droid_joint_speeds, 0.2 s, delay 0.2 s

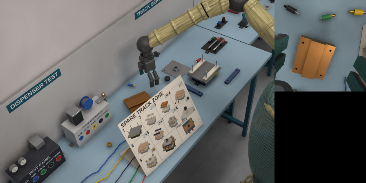R joints 121 2 52 81 -49 -64 -20, 783 152 160, -1 0 -100, -98 20 1, 108. Torso joints 644. Base. Camera -333 953 1440, 60 -38 -70, -62 -78 -11

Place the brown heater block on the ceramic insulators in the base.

[-0.17, -0.21, -0.05, -0.20, 0.00, 0.09, 0.02, 0.38, 0.000, 0.000, 0.000, 0.00]
